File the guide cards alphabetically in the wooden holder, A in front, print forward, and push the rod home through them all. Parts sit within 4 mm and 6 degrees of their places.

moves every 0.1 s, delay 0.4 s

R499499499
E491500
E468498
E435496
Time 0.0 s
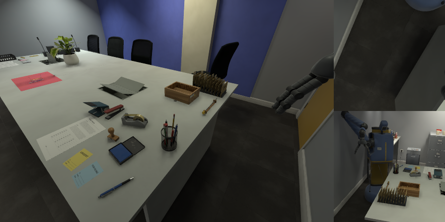C534 R617562341499600500403500523152t500408677i515590678m485590678e646448235 E513534

E400494
E373493
E359493
E359493
E373493
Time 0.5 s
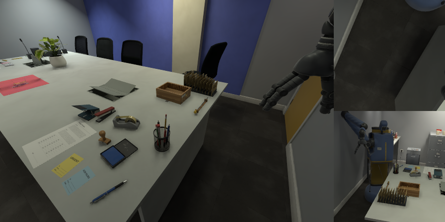C533 R599562357499600500400499508152t500408677i515590678m485590678e643449256 E505533

E400494
E437496
hold
hold
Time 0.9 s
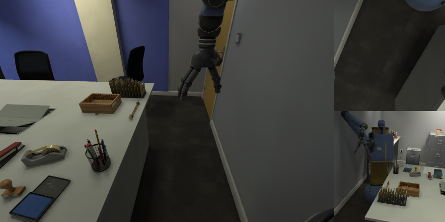C532 R514563389500600499412499453152t500408677i515590678m485590678e605449327 E472532

hold
hold
hold
hold
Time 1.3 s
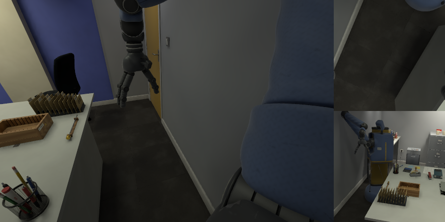C531 R469563386500600499428499431152t500408677i515590678m485590678e574450352 E456531

Rt500503499i500499499m500499499
Rt500498498i500494501m500494501
Rt500519506i500477506m500477506
Rt500529509i500477506m500477506
Rt500529508i500477505m500477505
Rt500529505i500477503m500477503
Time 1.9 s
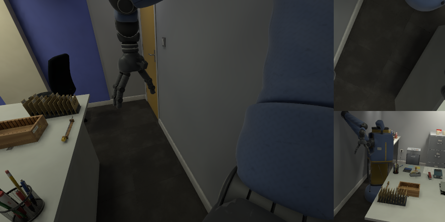C531 R468563385500600499429499430152t500410676i515588678m485588678e573450352 E456531

Rt500520502i500477501m500477501
Rt500517500i500477500m500477500
Rt500512499i500477499m500477499
Rt500511498i500481498m500481498
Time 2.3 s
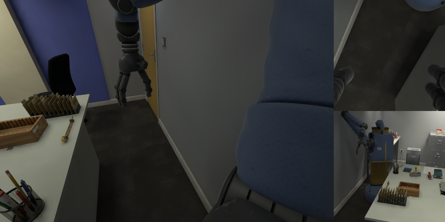C531 R468563385500600499429499430099t500440685i515562684m485562684e573450352 E456531

Rt500512497i500486497m500486497
Rt500512496i500491497m500491497
Rt500511495i500493496m500493496
Rt500511494i500494496m500494496
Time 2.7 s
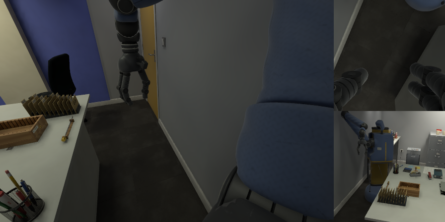C531 R468563385500600499429499430053t500458685i515534684m485534684e573450352 E456531

R500497498t500508495i500495497m500495497
R500497497t500505497
hold
hold
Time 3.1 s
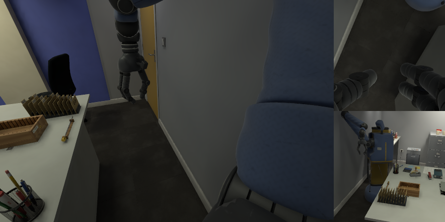C531 R468563385500600499429499430028t500473679i515523680m485523680e573450352 E456531

hold
R500497498
R500493498e500497502
R499488498e500491502
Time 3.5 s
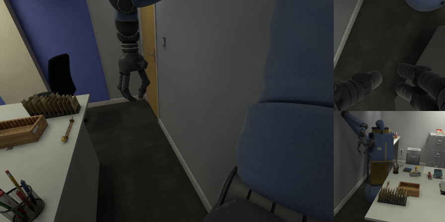C531 R468563385500600499429499430021t500477676i515521678m485521678e573449352 E456531

R499482499e500484503
R500478499e500480502
R500472498e501478500
R500471498e501478499
R500474498e501479501
